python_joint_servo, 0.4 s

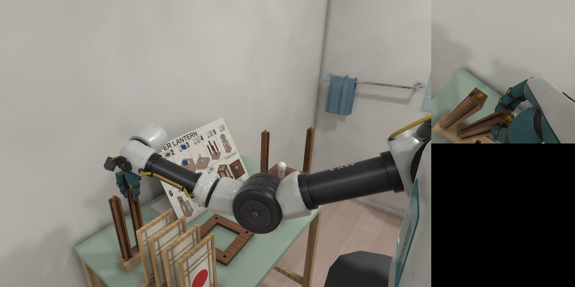R joints 57 -12 49 -18 -71 17, 707 -132 232, 0 0 -100, 99 -16 0, 16, tips 15 32 124, 23 62 125, 7 62 125, -10 41 57, -22 41 52. Torso joints 420. Base. Camera 123 332 714, 48 -77 -43, -86 -51 -4
arm.servo_j([0.994, -0.207, 0.864, -0.309, -1.239, 0.304])
arm.gripper.move(0.016)
arm.move_thumb(0.015, 0.032, 0.124)
arm.move_index(0.023, 0.062, 0.125)
arm.move_middle(0.007, 0.062, 0.125)
arm.move_ring(-0.010, 0.041, 0.057)
arm.move_little(-0.022, 0.041, 0.052)
torso.move(0.420)
base.move(0.000, 0.000, 0.000)

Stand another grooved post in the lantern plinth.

arm.servo_j([1.018, -0.209, 0.888, -0.304, -1.287, 0.294])
arm.gripper.move(0.001)
arm.move_thumb(0.018, 0.058, 0.113)
arm.move_index(0.022, 0.050, 0.121)
arm.move_middle(0.006, 0.048, 0.119)
arm.move_ring(-0.010, 0.042, 0.056)
arm.move_little(-0.022, 0.042, 0.051)
